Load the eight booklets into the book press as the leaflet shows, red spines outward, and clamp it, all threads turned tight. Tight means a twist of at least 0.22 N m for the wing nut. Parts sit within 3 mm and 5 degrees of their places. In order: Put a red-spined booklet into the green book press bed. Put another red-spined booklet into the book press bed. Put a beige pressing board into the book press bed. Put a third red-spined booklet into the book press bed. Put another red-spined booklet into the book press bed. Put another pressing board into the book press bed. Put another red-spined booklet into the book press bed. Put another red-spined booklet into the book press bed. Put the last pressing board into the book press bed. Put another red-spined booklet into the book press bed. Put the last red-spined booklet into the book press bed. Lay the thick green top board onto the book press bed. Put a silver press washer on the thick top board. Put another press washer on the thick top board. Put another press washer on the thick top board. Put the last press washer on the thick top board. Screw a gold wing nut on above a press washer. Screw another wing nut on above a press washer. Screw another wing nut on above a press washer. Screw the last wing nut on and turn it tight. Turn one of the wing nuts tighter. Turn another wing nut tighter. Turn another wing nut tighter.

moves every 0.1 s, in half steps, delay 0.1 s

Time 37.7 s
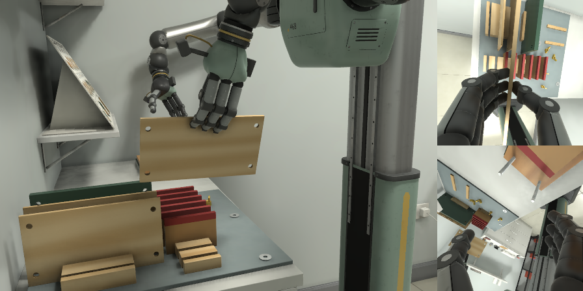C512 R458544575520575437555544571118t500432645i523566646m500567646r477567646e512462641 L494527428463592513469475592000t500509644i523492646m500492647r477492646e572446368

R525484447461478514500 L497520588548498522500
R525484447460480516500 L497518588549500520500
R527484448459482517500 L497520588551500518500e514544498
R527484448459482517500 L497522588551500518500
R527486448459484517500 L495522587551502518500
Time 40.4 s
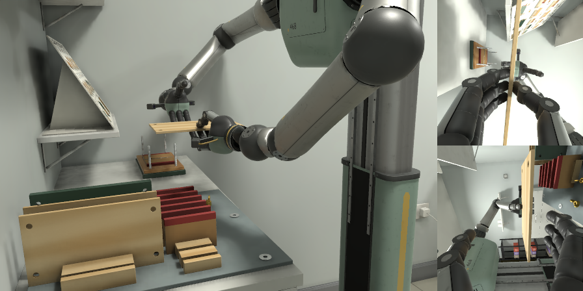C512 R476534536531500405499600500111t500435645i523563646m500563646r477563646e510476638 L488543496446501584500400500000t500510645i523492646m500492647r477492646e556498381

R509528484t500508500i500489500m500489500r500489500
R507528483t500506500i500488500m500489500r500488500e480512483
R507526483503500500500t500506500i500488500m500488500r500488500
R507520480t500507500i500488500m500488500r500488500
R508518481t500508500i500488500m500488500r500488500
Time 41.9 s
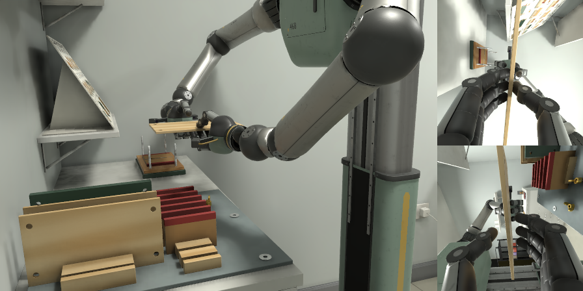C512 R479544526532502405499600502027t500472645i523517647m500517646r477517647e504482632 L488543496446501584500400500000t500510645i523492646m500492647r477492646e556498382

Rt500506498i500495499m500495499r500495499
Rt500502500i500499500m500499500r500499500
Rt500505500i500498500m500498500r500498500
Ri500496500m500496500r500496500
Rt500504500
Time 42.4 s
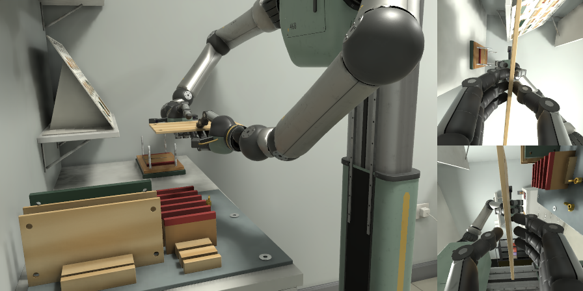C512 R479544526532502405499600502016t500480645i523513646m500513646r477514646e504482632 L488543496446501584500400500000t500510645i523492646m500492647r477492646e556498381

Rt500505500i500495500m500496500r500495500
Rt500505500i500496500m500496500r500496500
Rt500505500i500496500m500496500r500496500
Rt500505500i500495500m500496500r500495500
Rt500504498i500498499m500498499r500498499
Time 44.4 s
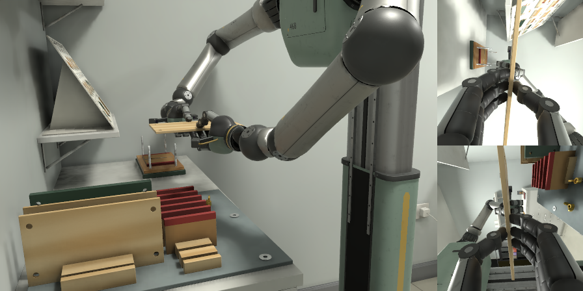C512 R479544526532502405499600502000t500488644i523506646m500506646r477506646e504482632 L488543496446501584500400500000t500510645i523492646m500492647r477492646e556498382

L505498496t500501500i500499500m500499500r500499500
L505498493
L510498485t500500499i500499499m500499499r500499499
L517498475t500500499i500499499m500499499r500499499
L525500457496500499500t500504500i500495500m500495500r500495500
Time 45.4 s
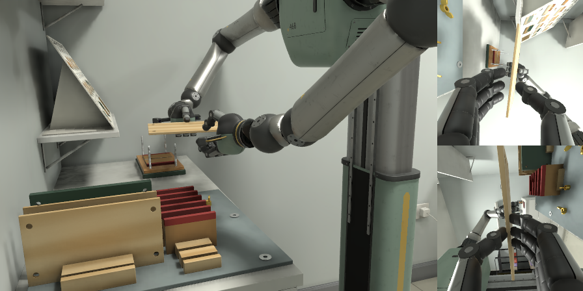C512 R477546534515503401499600503000t500488644i523506646m500506646r477506646e511480638 L493544479446519582492402517016t500518645i523484646m500484646r477483646e567484371

R484510596497556500500 L486502434449506479500e502420484
R482512592497556500500 L485506431450506477500e485428494
R482514592497558500500 L485506428448506476500
R484514592496558502500 L487506432448508476500
R486516593496556502500 L487506435448508476500
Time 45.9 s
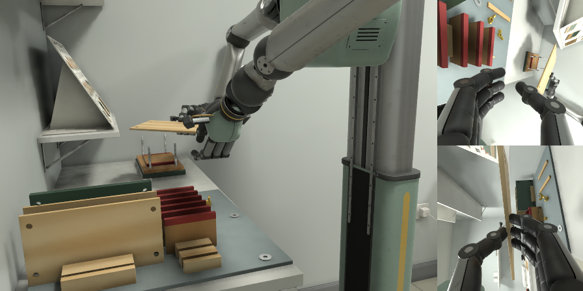C512 R470549561464503407500600503000t500488644i523506646m500506646r477506646e523476645 L490547461458564564475424559017t500518645i523483646m500484646r477484646e568464368

R484518592494556501500 L486504434450508474500
R483520591496558502500 L484506432450508474500
R482520585496556502500 L485508438451508476500e412442546
R485518573497548500500 L488506448459508478500
R489516558499540502500e528530498 L489504456467506481500
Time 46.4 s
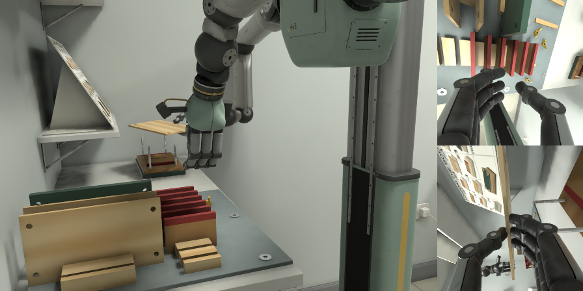C512 R464555586422500437500600501000t500488644i523506646m500506646r477506646e527483644 L487549442480593530467464587017t500518645i523483646m500484646r477484646e551449374

R490512552499536502500e543530501 L493508461471506482500
R492522553499534502500e541536497 L494520464473506483500
R491532548499532502500e533546491 L496536468474504484500
R494534530499522502500e528544488 L496554475481504489500
R498532510e522536489 L498568486491502496500
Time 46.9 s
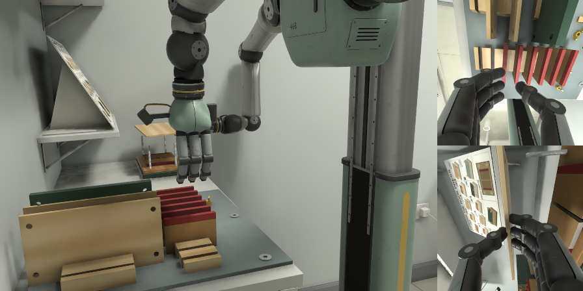C512 R460561602406499465499600501000t500488644i523506646m500506646r477506646e535492644 L485554431497600505468495595017t500518645i523483646m500484646r477484646e534444386

R501520498500502500500e515522493 L502560494496500499500
R505506496 L505542496
L504522501
hold
hold
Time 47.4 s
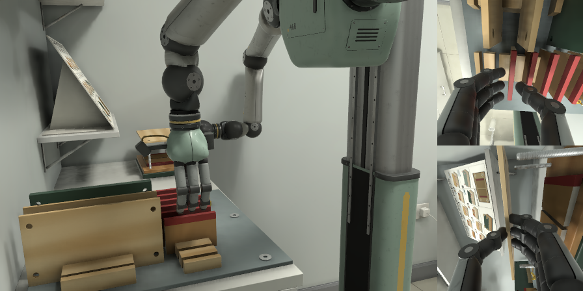C512 R460566604405500469499600501000t500488644i523506646m500506646r477506646e539497642 L484567429500600500469500595017t500518645i523483646m500484646r477484646e529451390

L501498498
hold
hold
hold
R502496497
hold
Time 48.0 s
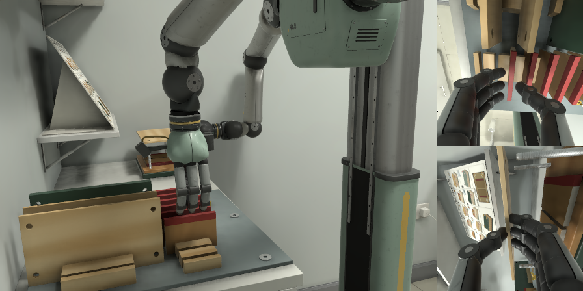C512 R460566604405500469499600501000t500488644i523506646m500506646r477506646e539497642 L484567429500600500469500595017t500518645i523483646m500484646r477484646e529451390

hold
R500506500499500502500 L503510500
R499512502498500503500 L501522498e498530499
R500510500e516520492 L501528498e501540496
R501506498e518512495 L504528498
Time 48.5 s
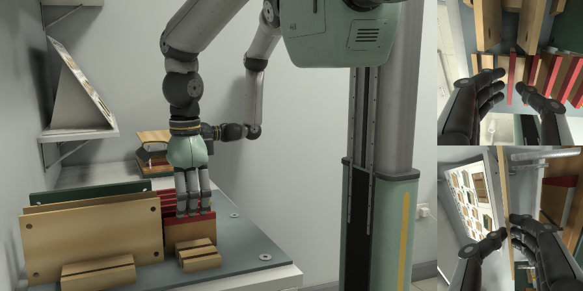C512 R459568604405498469498600500000t500488644i523506646m500506646r477506646e539499641 L484571429500600500469500595017t500518645i523483646m500484646r477484646e528454389

R506506499e512510496 L503522500
R504508501e508510496 L503514500
R503510500e512514494 L503504500
R501510498e512514494 L503500500
R503506500
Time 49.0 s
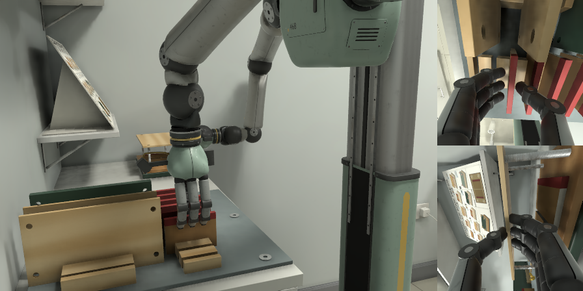C512 R459571604405498469498600499000t500488644i523506646m500506646r477506646e543502640 L484575429500600500469500595017t500518645i523483646m500484646r477484646e528458390

hold
hold
R502502497500500500500 Lt500498500i500501500m500501500r500501500
R501508498500500497500e508504499 Lt500495500i500504500m500505500r500504500
R501518498502500494500e513504499
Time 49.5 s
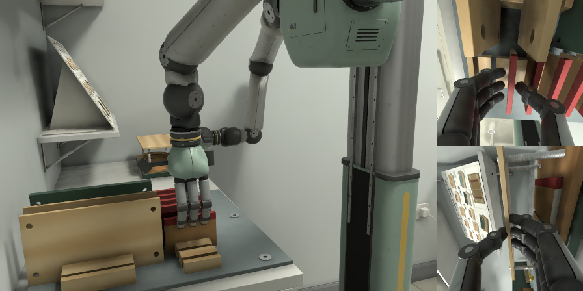C512 R459572604405499469499600500000t500488644i523506646m500506646r477506646e544503640 L484575429500600500469500595015t500517645i523484646m500484646r477484646e528459390

R504524498504500491500e513504499 Lt500495500i500504500m500505500r500505500
R503528500504500491500e514504498 Lt500495500i500504500m500505500r500505500
R501526498504500491500e510506497 Lt500495500i500504500m500505500r500505500
R501520498503500492500e501504498 Lt500500499i500505500m500501500r500499500
R501510498501500496500 Lt500498499i500501500m500501499r500501499
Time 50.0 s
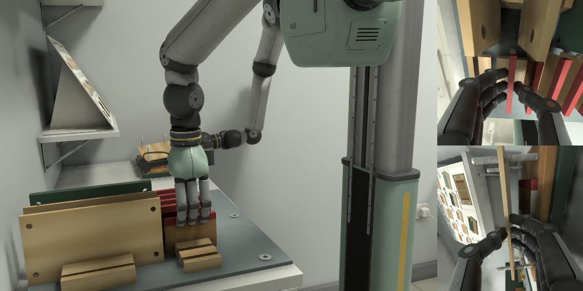C512 R459580604405508469507600503000t500488644i523506646m500506646r477506646e548504639 L484575429500600500469500595006t500513646i523489647m500489647r477489647e528458390

R501504498 Lt500488494i500504498m500506497r500506497
Lt500478490i500508496m500511496r500511496
Lt500473485i500512494m500514494r500514494
Lt500475486i500513494m500514494
Rt500517492i500490496m500491496r500490496 Lr500514494
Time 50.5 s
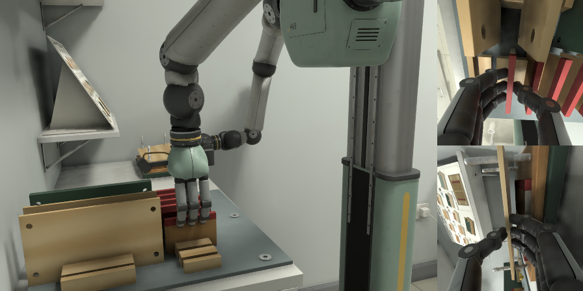C512 R459581604405509469509600503000t500488644i523506646m500506646r477506646e547505639 L484575429500600500469500595003t500511645i523490646m500490647r477490646e528459390

R503498500t500506498i500497499m500497499r500497499 L503494500
Rt500499500i500501500m500501500r500501500 L503488500
R506498499 L501480498
R509498501t500500499i500501500m500501500r500501500 L501472498
R513498502t500500499i500501500m500501500r500501500 L503462500
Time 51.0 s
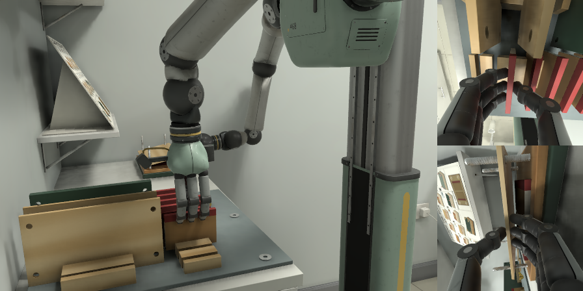C512 R460581604405509469509600503005t500486645i523508646m500508646r477508646e548505639 L484572429500600499469500595003t500511644i523490646m500490647r477490646e528457389

R518498503t500498500i500503500m500503500r500503500 L506456499
R519498504t500493500i500509500m500509500r500509500 L510450500
R521496505t500489500i500512500m500512500r500512500 L515444503
R525486506t500487500i500512500m500514500r500514500 L520440507501500498500
R530474506t500486500i500514500m500513500r500513500e511476515 L522442511503502500500
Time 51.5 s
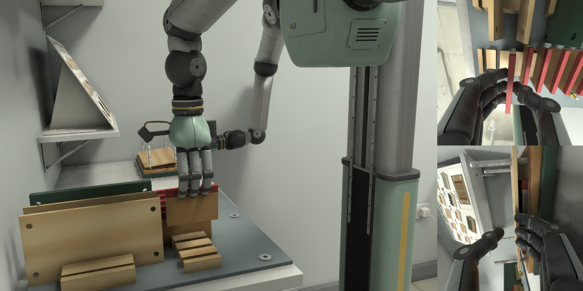C512 R464580605405509469509600503020t500479644i523517646m500517646r477517646e549504640 L486559430500600500469500595003t500511644i523490646m500490647r477490646e532450387

R532448503t500487500i500513500m500513500r500513500e510450527 L518450520506500502500
R529422496500494500500t500487500i500513500m500512500r500512500e500428534 L511458532510500502500
R525426471499480502500t500487500i500512500m500512500r500512500 L501472544515500503500
R522440444499468502500t500487500i500512500m500512500r500512500 L493484556518500505500
R518454425498458503500t500487500i500512500m500512500r500512500 L489490561521500505500
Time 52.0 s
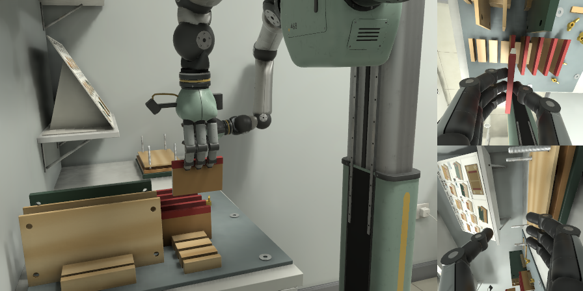C512 R472565602409509460509600503057t500461645i523536647m500535646r477535647e549489647 L488548439497600509469491595003t500511644i523490646m500490647r477490646e536445384

R518462412498450503500t500487500i500512500m500512500r500512500 L487490564523500506500e496508502
R518466405498444503500t500487500i500512500m500512500r500512500 L488492565521500508500
R518466405498444503500t500487500i500512500m500512500r500512500 L490492566521500508500
R518468405498446503500t500488500i500512500m500512500r500512500 L490492566523500506500
R519468403498444503500t500487500i500512500m500512500r500512500 L488492565523500506500
